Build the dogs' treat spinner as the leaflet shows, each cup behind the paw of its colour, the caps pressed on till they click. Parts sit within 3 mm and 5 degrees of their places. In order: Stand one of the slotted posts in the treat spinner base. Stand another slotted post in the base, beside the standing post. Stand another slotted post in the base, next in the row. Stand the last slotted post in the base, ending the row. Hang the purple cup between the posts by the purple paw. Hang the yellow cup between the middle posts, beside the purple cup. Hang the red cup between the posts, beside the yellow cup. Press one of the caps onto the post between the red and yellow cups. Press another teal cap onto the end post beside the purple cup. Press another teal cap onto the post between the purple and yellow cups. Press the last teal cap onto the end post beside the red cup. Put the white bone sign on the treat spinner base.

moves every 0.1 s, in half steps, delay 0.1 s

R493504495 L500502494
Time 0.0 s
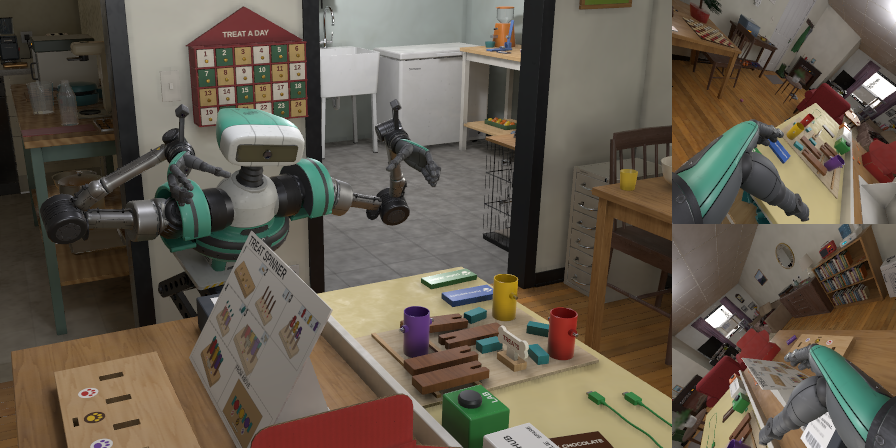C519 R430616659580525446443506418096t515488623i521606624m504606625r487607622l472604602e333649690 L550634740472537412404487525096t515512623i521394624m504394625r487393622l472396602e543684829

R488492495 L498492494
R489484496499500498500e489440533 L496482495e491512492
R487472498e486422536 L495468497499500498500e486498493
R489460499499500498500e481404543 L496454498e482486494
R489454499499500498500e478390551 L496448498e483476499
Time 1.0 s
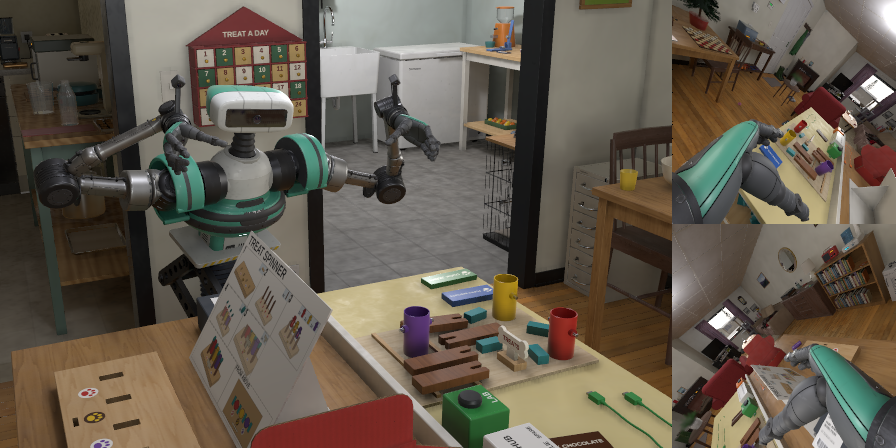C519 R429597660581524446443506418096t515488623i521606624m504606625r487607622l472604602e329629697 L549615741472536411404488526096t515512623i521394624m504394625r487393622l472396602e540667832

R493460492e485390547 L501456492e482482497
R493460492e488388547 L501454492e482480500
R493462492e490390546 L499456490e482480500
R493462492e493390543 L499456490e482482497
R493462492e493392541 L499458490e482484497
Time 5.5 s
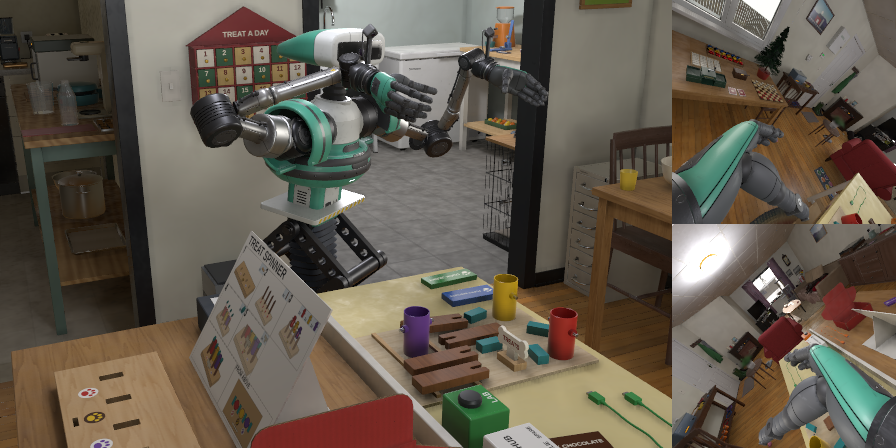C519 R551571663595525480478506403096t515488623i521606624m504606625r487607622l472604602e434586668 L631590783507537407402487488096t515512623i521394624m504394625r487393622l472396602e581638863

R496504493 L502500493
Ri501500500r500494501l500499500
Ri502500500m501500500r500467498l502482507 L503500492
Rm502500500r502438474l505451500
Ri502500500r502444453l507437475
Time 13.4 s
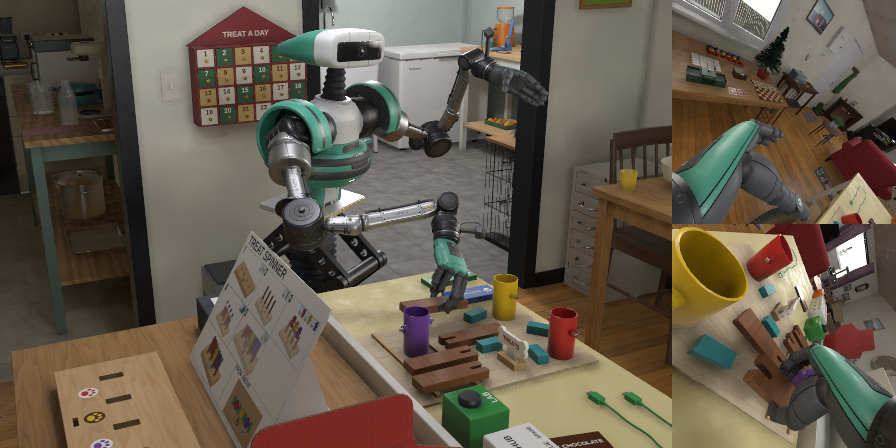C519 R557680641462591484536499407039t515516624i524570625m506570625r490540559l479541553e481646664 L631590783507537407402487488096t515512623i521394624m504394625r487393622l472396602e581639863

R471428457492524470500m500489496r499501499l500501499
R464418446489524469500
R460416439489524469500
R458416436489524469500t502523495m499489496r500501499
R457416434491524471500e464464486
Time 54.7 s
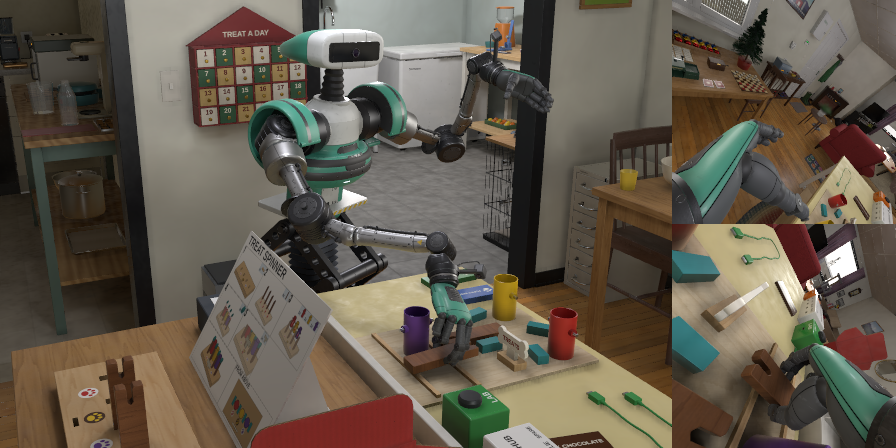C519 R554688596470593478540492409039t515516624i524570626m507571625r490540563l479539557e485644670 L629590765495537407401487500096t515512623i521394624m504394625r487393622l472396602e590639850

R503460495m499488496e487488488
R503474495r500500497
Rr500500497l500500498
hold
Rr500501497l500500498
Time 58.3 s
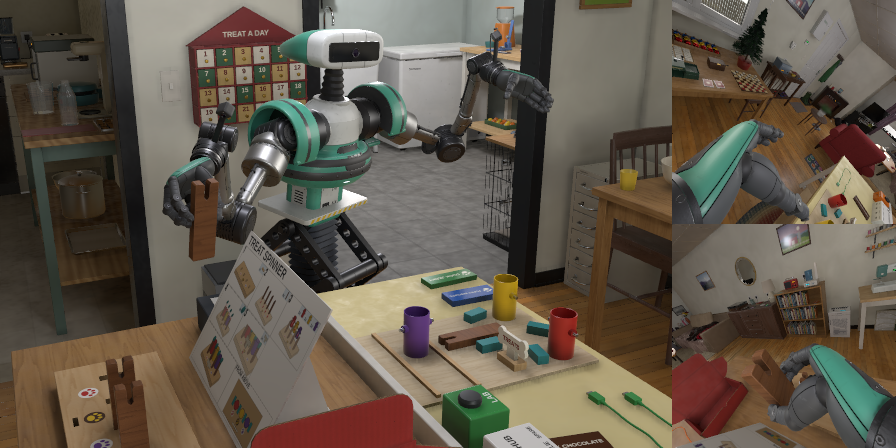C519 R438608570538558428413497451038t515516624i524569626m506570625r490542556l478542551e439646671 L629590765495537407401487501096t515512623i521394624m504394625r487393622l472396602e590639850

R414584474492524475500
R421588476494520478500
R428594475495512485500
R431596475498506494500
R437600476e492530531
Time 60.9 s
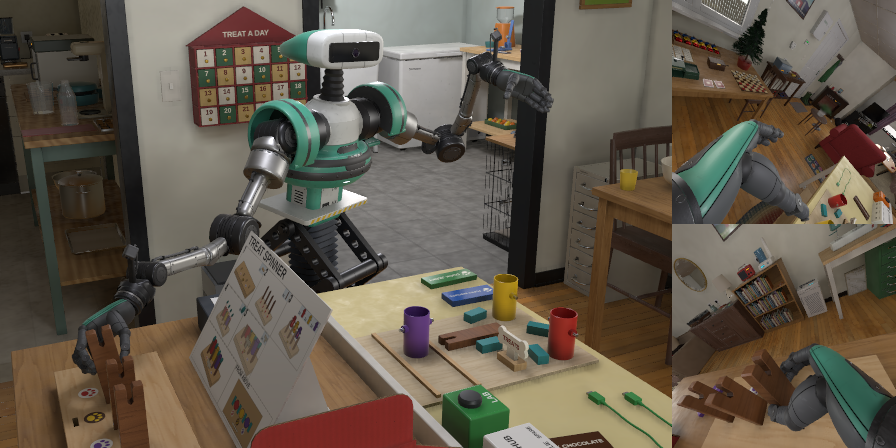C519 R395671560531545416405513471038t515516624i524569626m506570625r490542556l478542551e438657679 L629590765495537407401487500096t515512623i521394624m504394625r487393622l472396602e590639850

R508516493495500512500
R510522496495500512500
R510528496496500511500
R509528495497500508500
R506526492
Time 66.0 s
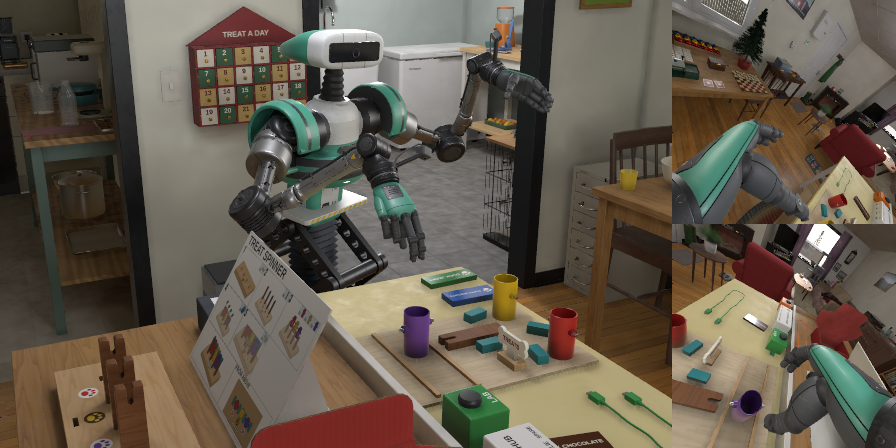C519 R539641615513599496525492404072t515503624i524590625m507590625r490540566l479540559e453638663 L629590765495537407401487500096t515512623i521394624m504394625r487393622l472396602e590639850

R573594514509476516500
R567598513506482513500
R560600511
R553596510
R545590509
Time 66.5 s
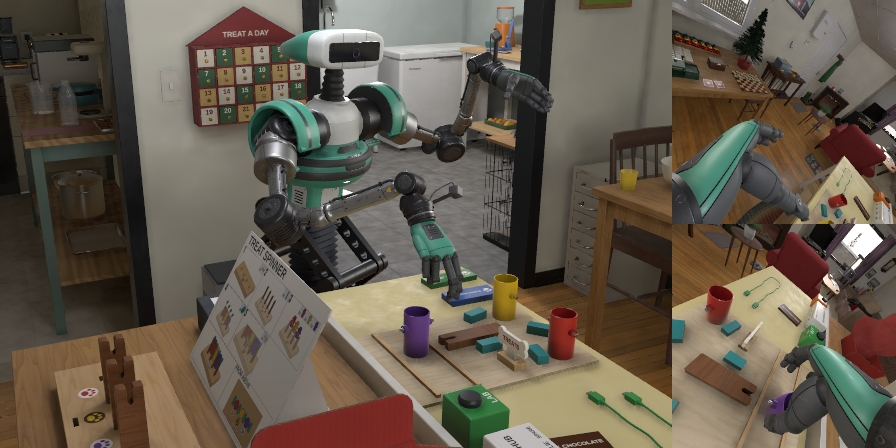C519 R556665620502600502540501408072t515503624i524590625m507590625r490540566l479540559e467644665 L629590765495537407401487500096t515512623i521394624m504394625r487393622l472396602e590639850

R538582507
R532572504
R525562502
R516540500
hold
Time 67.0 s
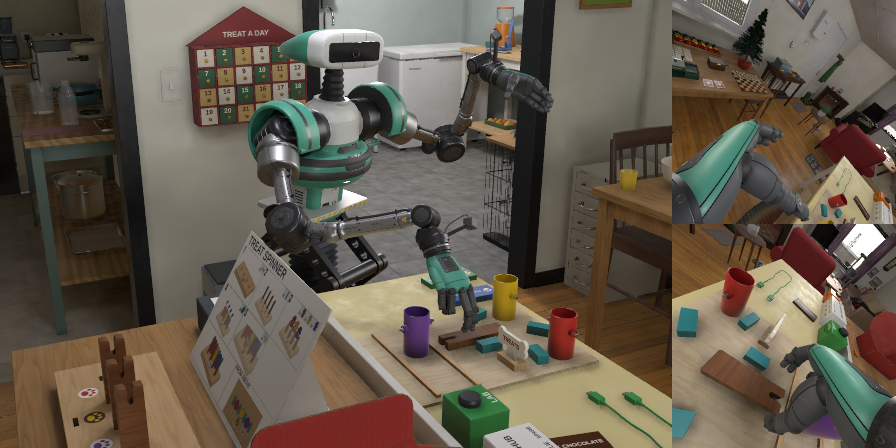C519 R564682622503600502540501408072t515503624i524590625m507590625r490540566l479540559e472650670 L629590765495537407401487500096t515512623i521394624m504394625r487393622l472396602e590639850

hold
hold
hold
R502518496t500503500i500496500m499497500
R503530495502498499500t500505500i500494500m499495500
R503536495i500494500
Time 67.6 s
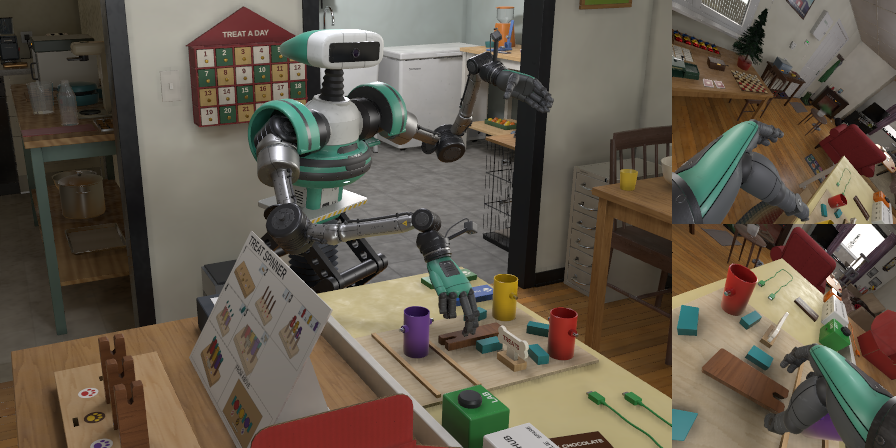C519 R564684622503600502540501408069t515504624i524588625m506589626r490540566l479540559e473651670 L629590765495537407401487500096t515512623i521394624m504394625r487393622l472396602e590639850

R503532495t500505500i500494500m500495500
R503530497t500505500i500494500m500495500
R503528497i500494500m500495500
R503524497t500504500i500495500m500495500
R502520496t500504500i500495500m500495500
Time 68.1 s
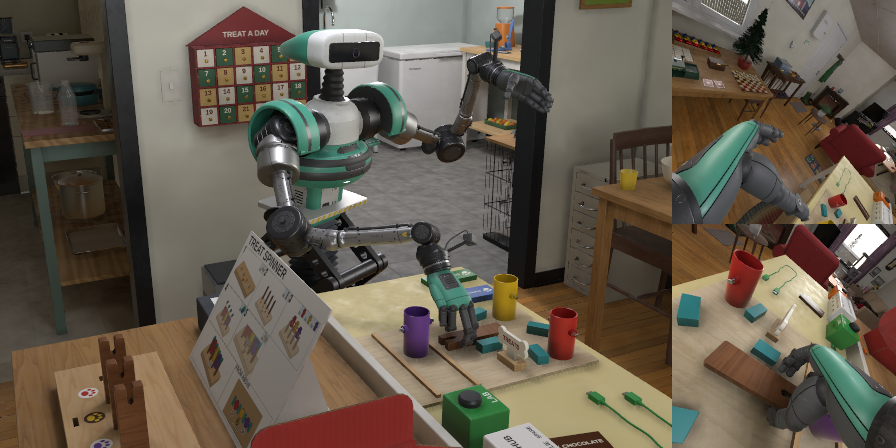C519 R564691622504600503541501409053t515511624i524579625m506581626r490540566l479540559e472653672 L629590765495537407401487500096t515512623i521394624m504394625r487393622l472396602e590639850

R502516496500498500500t500504500i500495500m500495500
R502512496t500504500i500495500m500495500
R502510496t500504500i500496500m500495500
Rt500504500i500496500m500495500
Rt500499500i500501500m500495500
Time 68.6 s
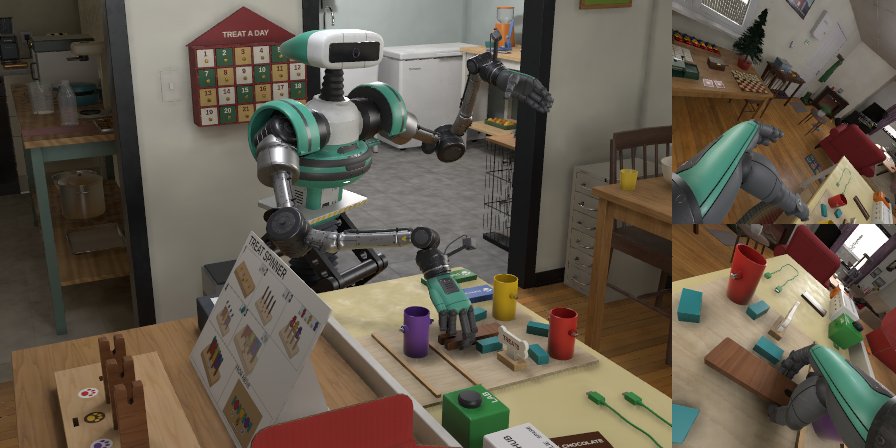C519 R564693623504600503541501409042t515516624i524573625m506573626r490540566l479540559e472653672 L629590765495537407401487500096t515512623i521394624m504394625r487393622l472396602e590639850

Rt500501500i499500500m500499500
Rt501514498i499494499m500494498r500500499l500500499
Rt502528494i499487498m500489496r500500497l500500497
R502504496t503536490i498483496m500484494
R502502496r500500497
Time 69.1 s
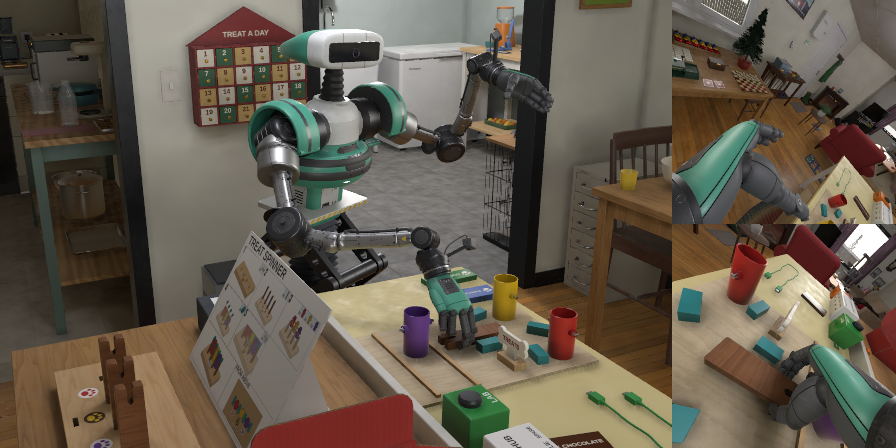C519 R564693623504600503541501409039t515518624i524572625m506571625r490540564l479540557e472654672 L629590765495537407401487500096t515512623i521394624m504394625r487393622l472396602e590639850

R503496495t503535489i498482495m499482493r500500497l501501498
R503488495l501501498
R502476496r500500497l501501498e498488491
R502468496r500501497l500500498
R502460496
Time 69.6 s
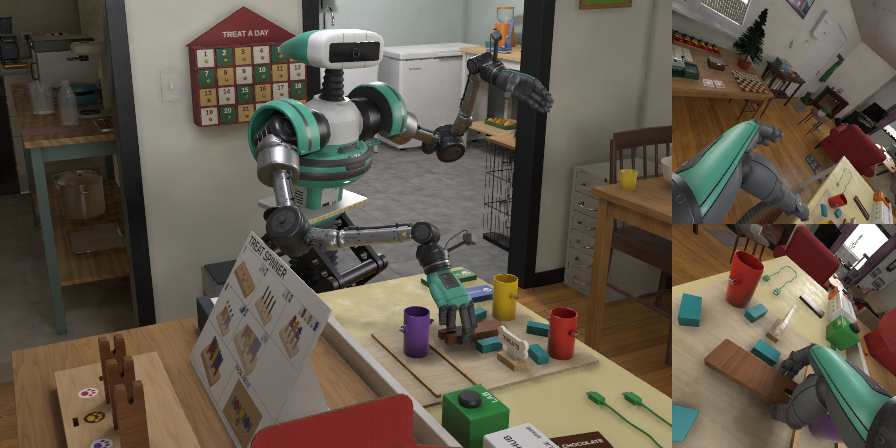C519 R564689622504600502541501409038t515519624i524572625m506571625r490540560l479541554e472652671 L629590765495537407401487500096t515512623i521394624m504394625r487393622l472396602e590639850

R502454496i498481495r500501497l500500498
R500436494491494502500
R499420493484486503500
R495404491480482504500m500482494r500501499l500501499
R494394490479482503500
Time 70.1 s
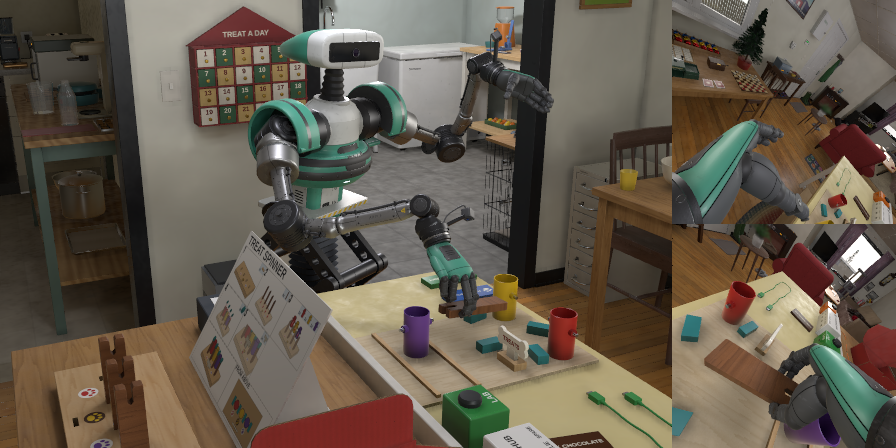C519 R564672622502600495547495412038t515519624i524571626m506571625r490541557l479541552e471648668 L629590765495537407401487500096t515512623i521394624m504394625r487393622l472396602e590639850

R492390488479484503500
R491390487479484503500r500501499e497458479
R491390487480484504500e500456479
R490388485480484504500e504456480
R491390487480484504500e510458484
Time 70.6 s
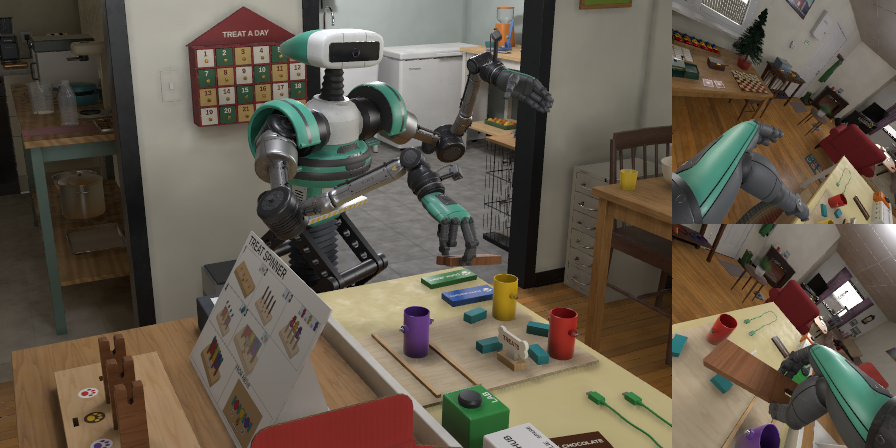C519 R561643619501597476559480422038t515519624i524571626m507571625r490542556l478542551e469639663 L629590765495537407401487500096t515512623i521394624m504394625r487393622l472396602e590639850

R490390485480484504500e511456485 L501498492
R491398487481484503500e511456488
R491406487481484503500
R492418488483486502500
R494434490486488502500
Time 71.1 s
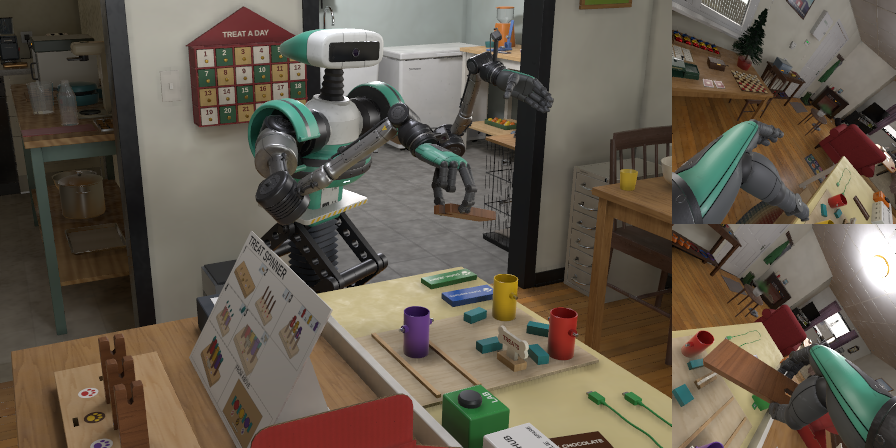C519 R558616616503591459570469436038t515519624i524571626m507571625r490542556l478542551e469629660 L629590765495537407401487500096t515512623i521394624m504394625r487393622l472396602e590639850

R498462491490492501500
hold
Rt505535489r499501500
hold
hold
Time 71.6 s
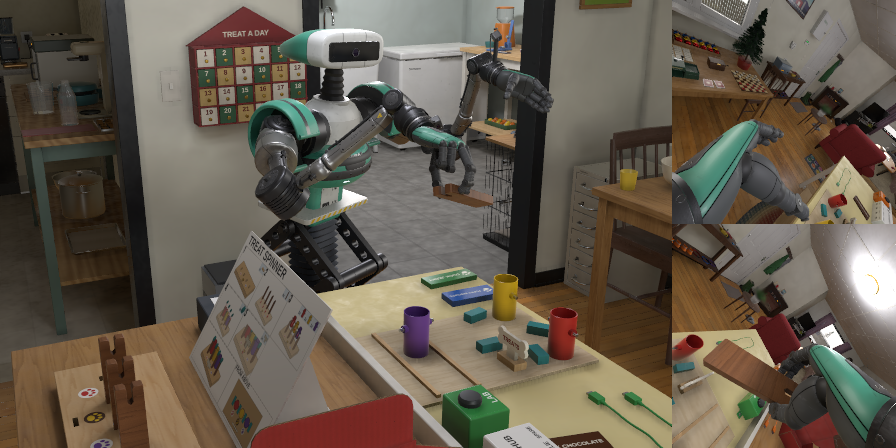C519 R558608615505589454573465441038t515519624i524571626m507571625r490543556l478542551e469626659 L629590765495537407401487500096t515512623i521394624m504394625r487393622l472396602e589639850

B498498499
B494493497
B489487494
B485482492
B481478489
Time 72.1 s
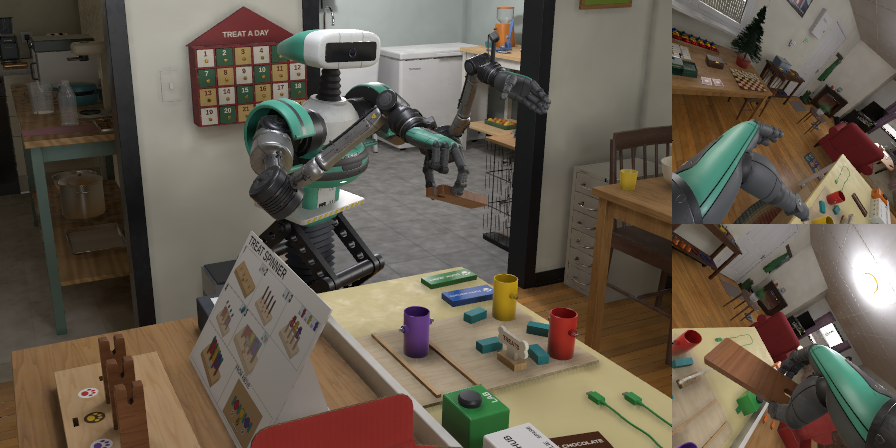C519 R552608613504589454572466440038t516518625i524571626m507571625r490543556l478542551e465626658 L625591763493537407401487502096t515512623i521394624m504394625r487393622l472396602e587639849

B477473487
B473469485
B470465484
B467462482
B465459481
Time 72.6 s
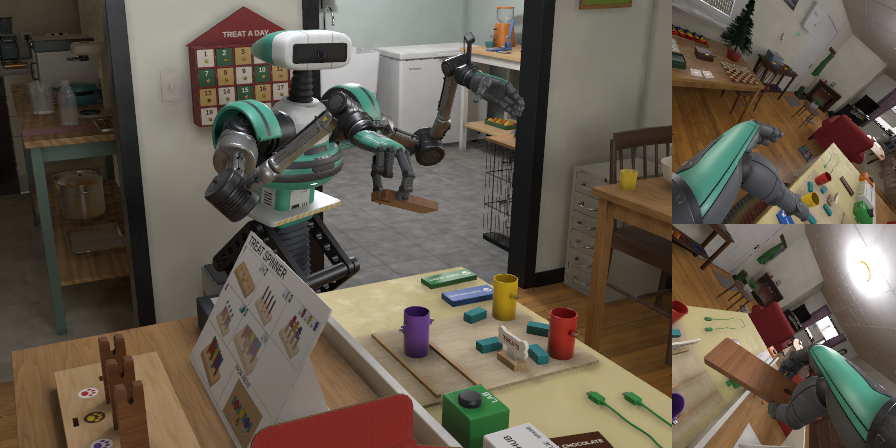C519 R524608607502589454569466437038t516518625i524571626m507571625r490543556l478542551e441626657 L604591752489537408401487507096t515512623i521394624m504394625r487393622l472396602e572639841

B463458480
B461456479
Rt502535489m499483494 B460455478
B460454478
B460454478
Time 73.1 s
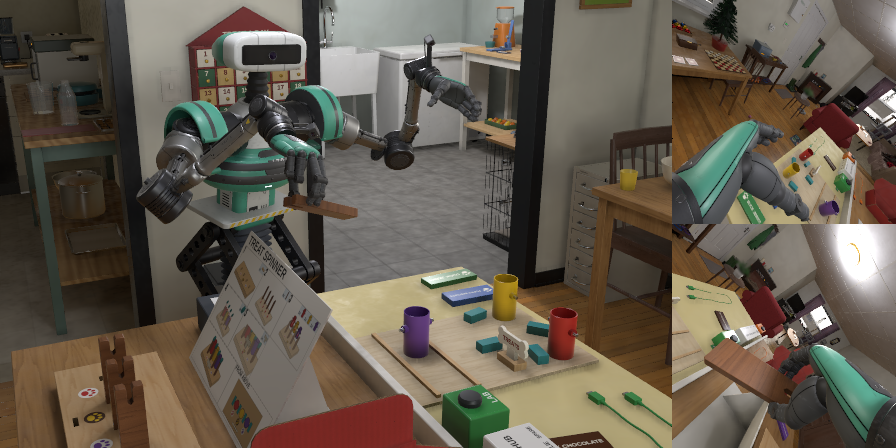C519 R481608600498589454564465432038t516518625i524571626m507571625r490543556l478542551e403626656 L572590739482537409402487514096t515512623i521394624m504394625r487393622l472396602e547639830

B462454477
B465454475
B467456477
B468459479
B470463482
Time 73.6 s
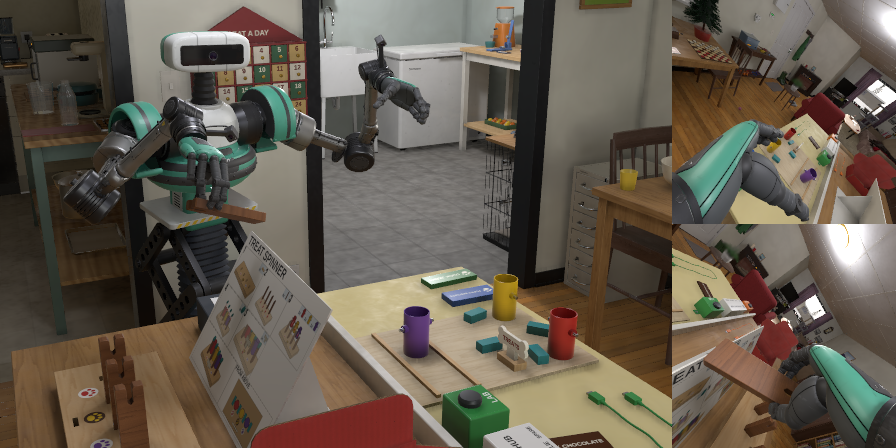C519 R437609596496589454559465427038t515518624i524571626m507571625r490543556l478542551e367626658 L537589728476538411403488521096t515512623i521394624m504394625r487393622l472396602e520640821

B472468485
L513506502 B475473488
B478478490
B482482492
B487487494
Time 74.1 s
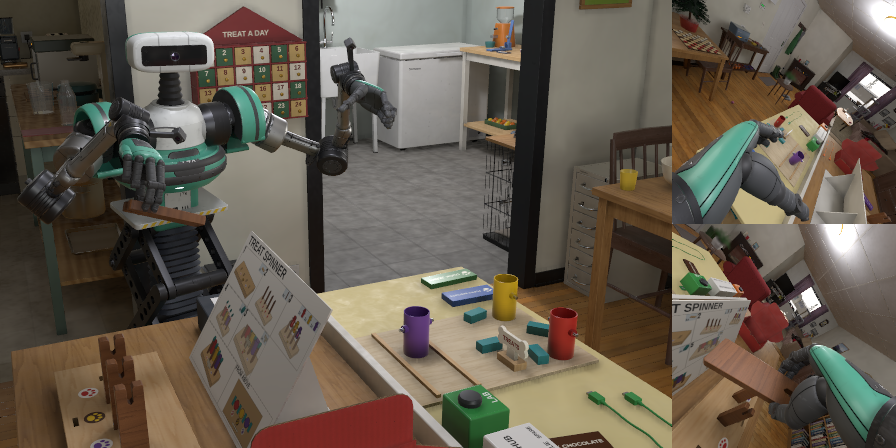C519 R410608596493589454556465424038t515518624i524571626m507571626r490543556l478542551e342625660 L517590722471537412404487526096t515512623i521394624m504394625r487393622l472396602e501642815

B492491496
hold
hold
hold
hold
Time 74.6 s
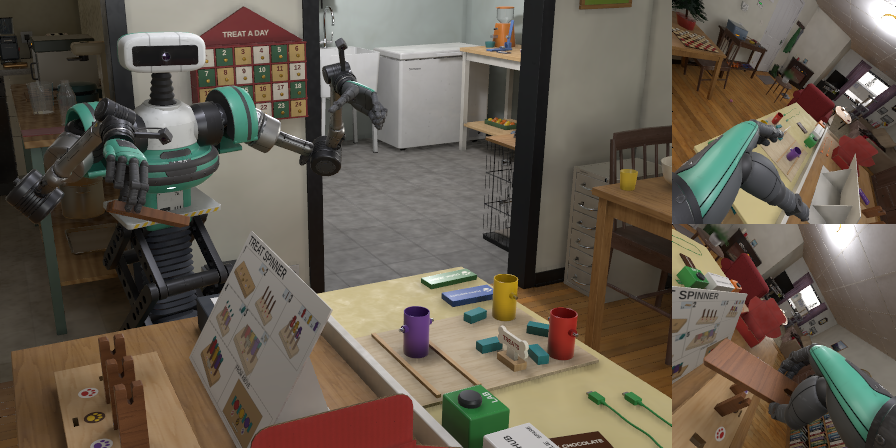C519 R404609596492589454555466424038t515518624i524571626m507571626r490543556l478542551e335625661 L512590721470537412405487527096t515512623i521394624m504394625r487393622l472396602e496642814

hold
hold
hold
hold
hold
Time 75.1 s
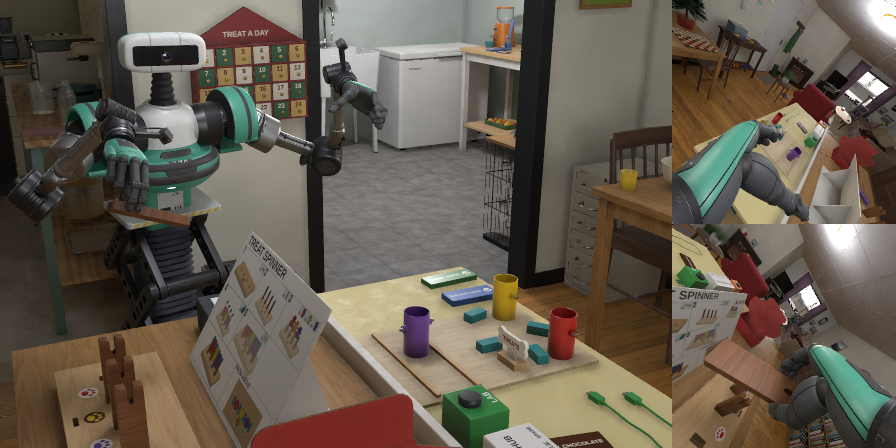C519 R404609596492589454555466424038t515518624i524571626m507571626r490543556l478542551e335625661 L512590721470537412405487527096t515512623i521394624m504394625r487393622l472396602e496642814

R486520483497496503500 L502502496
R471536472491492505500
R468540469482486507500
R478534477477480510500
R481534482472476511500
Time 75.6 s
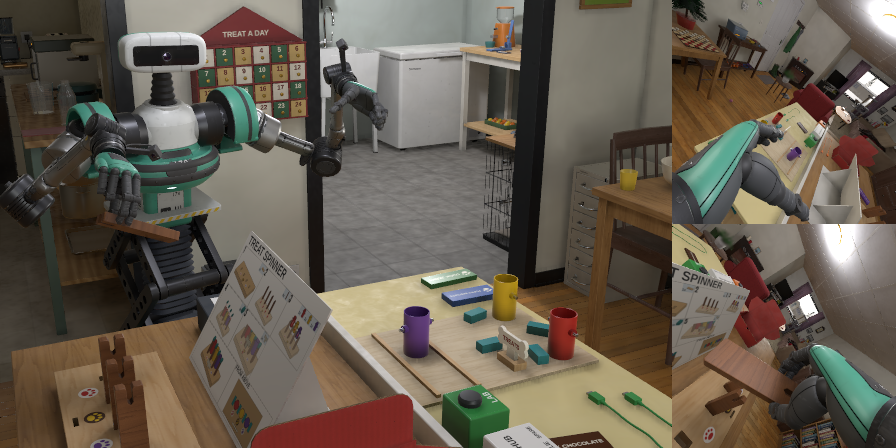C519 R399614592492584446562462431038t515518624i524571626m507571626r490543556l478542551e328628663 L512591721470537412405487527096t515512623i521394624m504394625r487393622l472396602e496642814

R483536483471474512500
R481538482469474513500
R481540482471476512500
R481542482471476512500
R482544479471476512500
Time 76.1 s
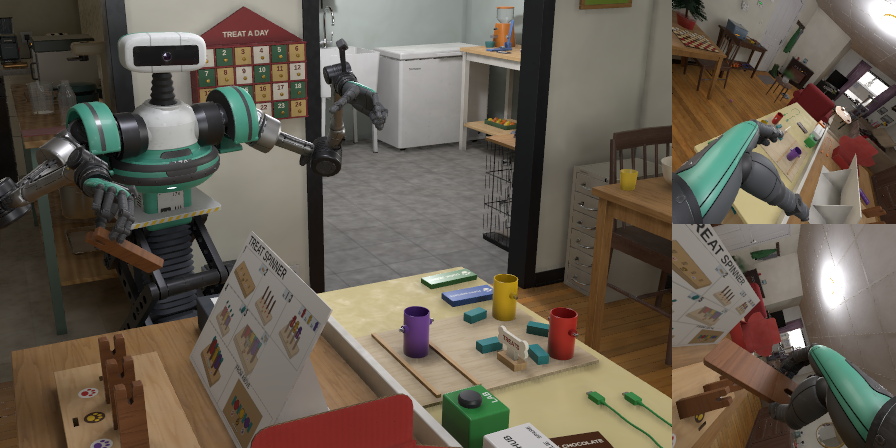C519 R395623588498566425579455458038t515518624i524571626m507571626r490543556l478542551e312631670 L512591721470537412405487527096t515512623i521394624m504394625r487393622l472396602e496642814

R482548479471476512500
R483550478471476512500
R485550479471476512500
R487552479472476514500
R489554481472476514500t504535489
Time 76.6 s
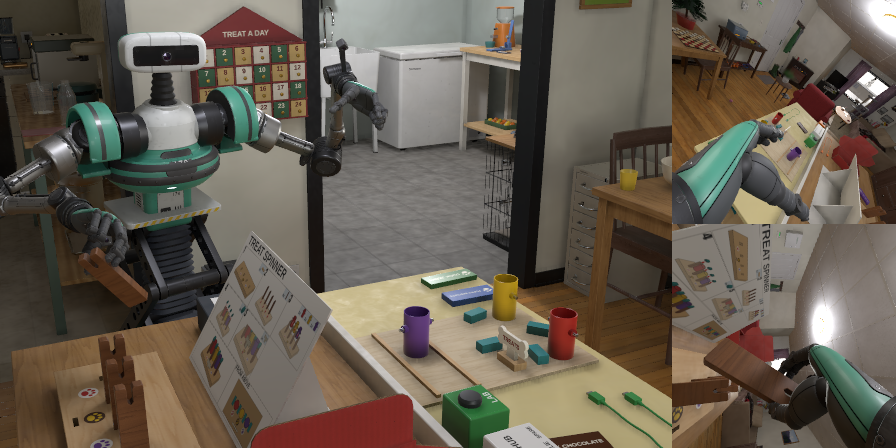C519 R391634584509544411590458488038t515518624i524571626m507571626r490543556l478542551e301630676 L512591721470537412405487527096t515512623i521394624m504394625r487393622l472396602e496642814

R491558481472476514500
R491560481472476514500
R490560482472476514500
R491560484472478514500
R493560485474478512500
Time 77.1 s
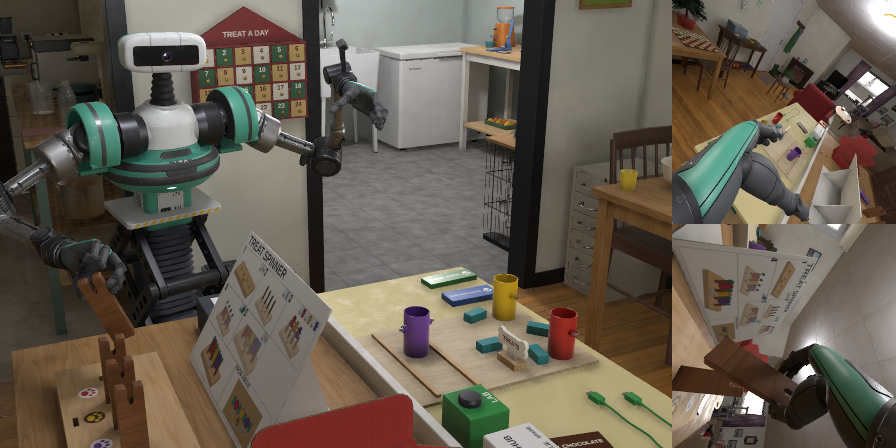C519 R388647583525523406594470518038t515518625i524571626m507571626r490543556l478542551e299635680 L513591721470537412405487527096t515512623i521394624m504394625r487393622l472396602e496642814

R497554487477480510500
R498548489481484509500e493530525
R498542489485488507500
R496538490488492505500
R498524491493494504500
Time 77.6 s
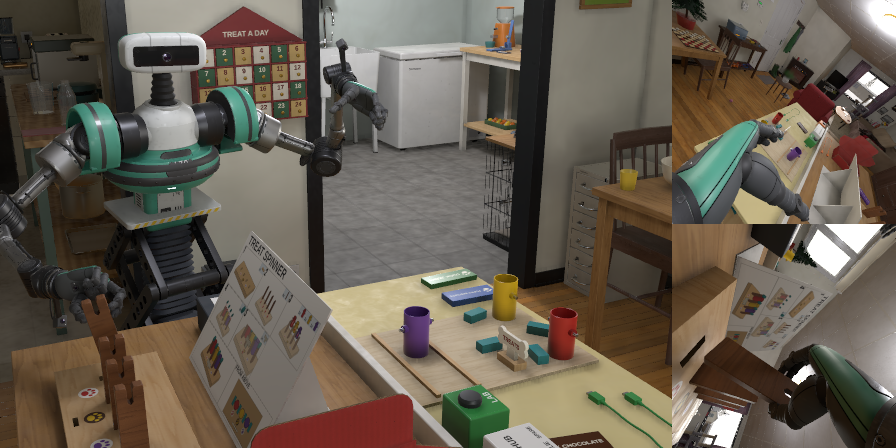C519 R388658582538508408592483537038t515518625i524571626m507571626r490543556l478542551e303645682 L513591721470537412405487527096t515512623i521394624m504394625r487393622l472396602e496642814

R501514492498498501500 L500500494
hold
R501506492
hold
R498512491498504501500
R498518491497506503500
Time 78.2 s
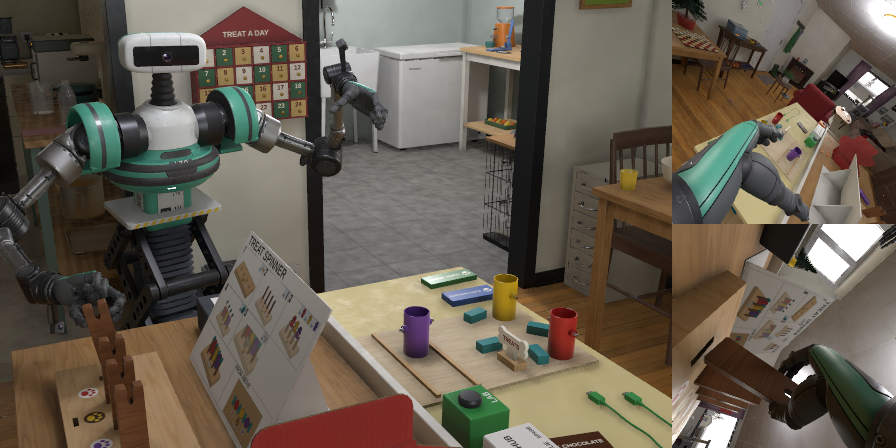C519 R388659582540507408591485538038t515518625i524571626m507571626r490543556l478542551e304646682 L512591721470537412405487527096t515512623i521394624m504394625r487393622l472396602e496642814

R498520491497506503500
R498516491
R496514490
R495512488
R496508490500500503500
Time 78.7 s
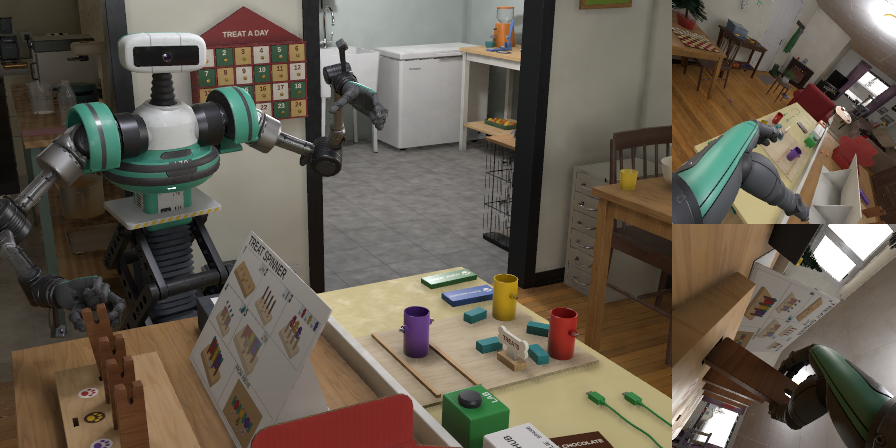C519 R387662582537506407593487536038t515518625i524571626m507571626r490543556l478542551e304648683 L512591721470537412405487527096t515512623i521394624m504394625r487393622l472396602e496642814

R498508491498500507500
R505510493497500508500
R512516495496500511500
R514522498495500512500
R516528500495500512500
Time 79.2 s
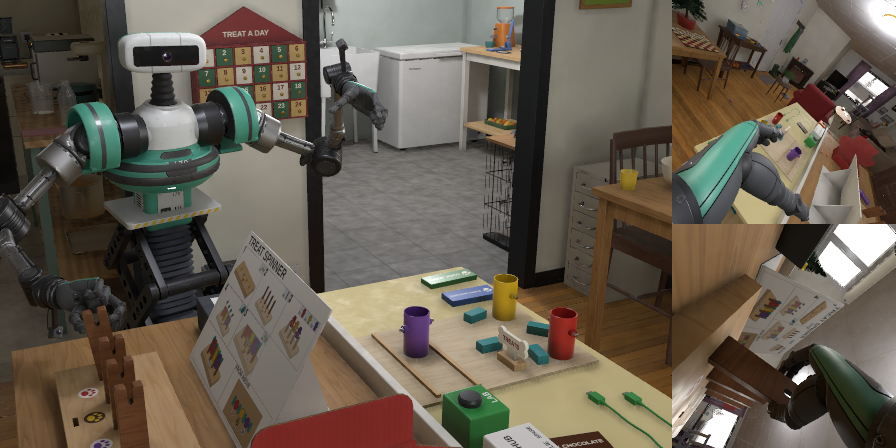C519 R388663582537505407593494536038t516518625i524571626m506571625r490543556l478542551e304647682 L512591721470537412405487527096t515512623i521394624m504394625r487393622l472396602e496642814

R513528497497502508500
R509524495
R505520493501502502500
R501518492
hold
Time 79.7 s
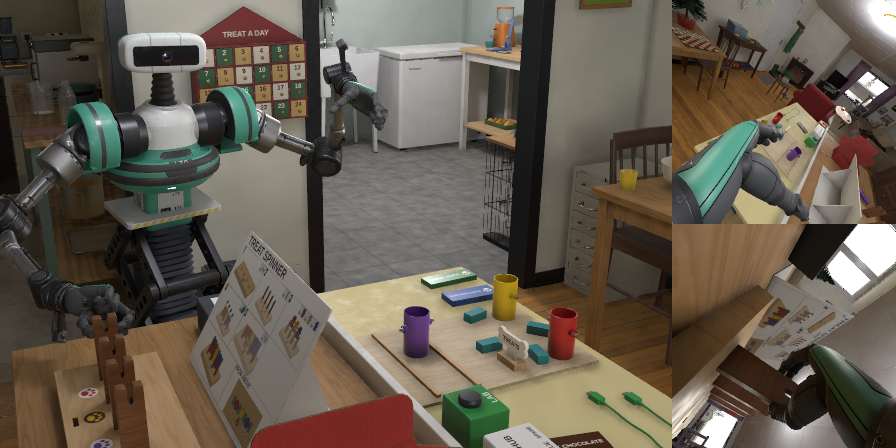C519 R390667584536505407593501536038t515518625i524571625m506571625r490543556l478542551e305648682 L512591721470537412405487527096t515512623i521394624m504394625r487393622l472396602e496642814

hold
hold
R499508493t501519496i499491498m499491497
Rt501500500i500499500m500499500
R499508493t500499500i500501500m500501500
R499506496t500499500i500502500m500502500
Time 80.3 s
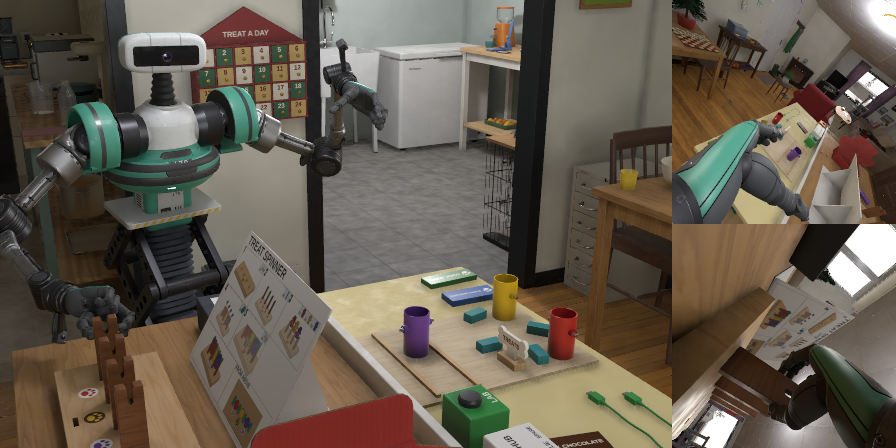C519 R390668584536506407593501536039t515517625i524572626m506571626r490543556l478542551e305648682 L512591721470537412405487527096t515512623i521394624m504394625r487393622l472396602e496642814

R492500512t500499500i500502500m500502500
R486492530t500498500i500503500m500503500
R487486543505508496500t500494500i500507500m500508500r500498503l501498502
R488480545509516495500t500491500i500512500m500512500r501497504l501497503
R495472534515526493500t500488500i500516500m500516500r500498507l501498505
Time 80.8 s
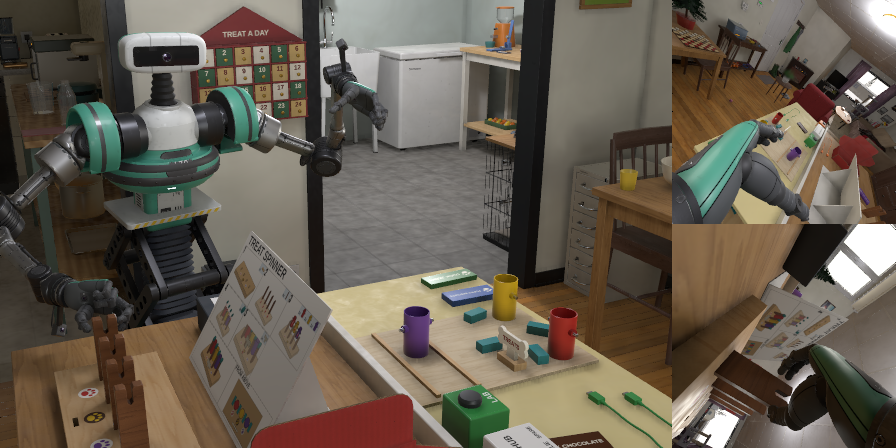C519 R387666590534506406594500534048t515513625i524576626m506576626r490543557l478541552e299646687 L512591721470537412405487527096t515512623i521394624m504394625r487393622l472396602e496642814

R500464518516532491500t500488500i500515500m500515500l500499504
R505458506516534488500m500510499r500499503
R508454501518536487500r500500502l500500502
R509450498519536489500r500500502
R508448493519536489500r500500502l501500502e499490496
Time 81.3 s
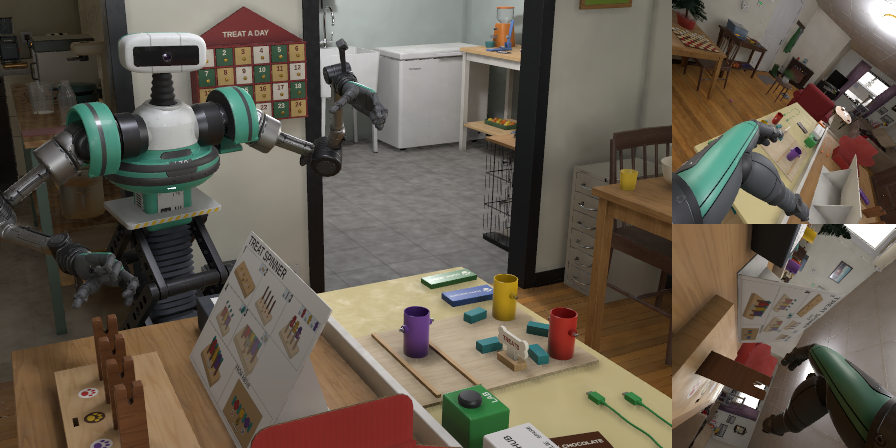C519 R385656596509518402599489507081t515499625i524595626m506595625r490540563l478539557e294644690 L512591721470537412405487527096t515512623i521394624m504394625r487393622l472396602e496642814

R506446492519536489500r500500502e505494490
R506444489519536489500e514496485
R505446488521536490500l500500501
R505442488519536491500
R504446489519536491500
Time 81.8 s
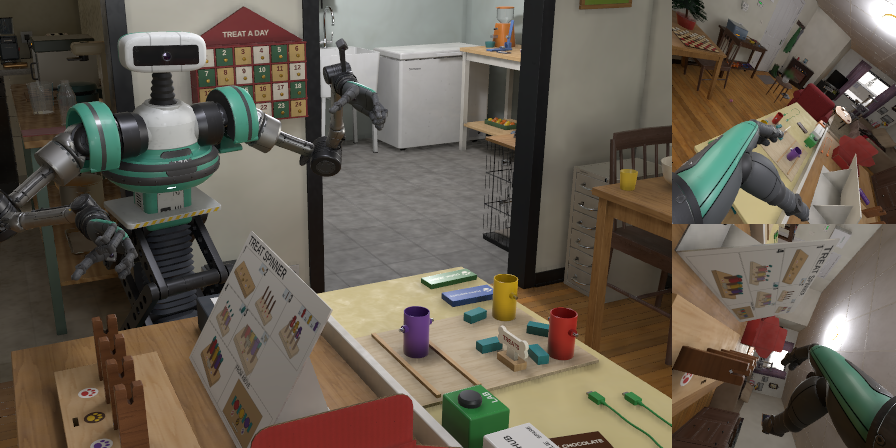C519 R386641596482534408595482475082t515498625i524595626m506595625r490540566l479539559e302645683 L512591721470537412405487527096t515512623i521394624m504394625r487393622l472396602e496642814

R502444487518538490500
R504446486519538489500
R505446485519536489500
R505450488519534491500
R504456489516532491500
